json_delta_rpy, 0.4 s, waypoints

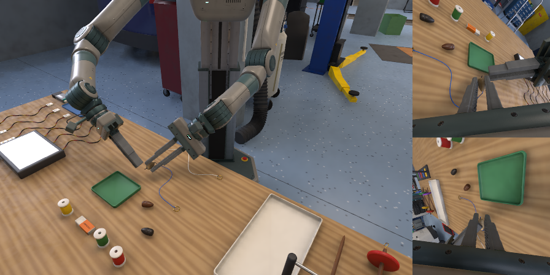R 714 -284 60, 36 61 -70, -61 -42 -67, 15. L 710 -239 48, 25 -79 -56, -36 -61 71, 17. Camera 1314 -65 575, -82 0 -57, -1 100 0

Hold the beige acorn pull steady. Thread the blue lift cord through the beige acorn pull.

{"right": {"position": {"x": 12.3, "y": 15.4, "z": -18.8}, "rotation": {"roll": 0.3, "pitch": 0.9, "yaw": -1.4}}, "left": {"position": {"x": -0.3, "y": 0.0, "z": 0.1}, "grip": 0.00}}
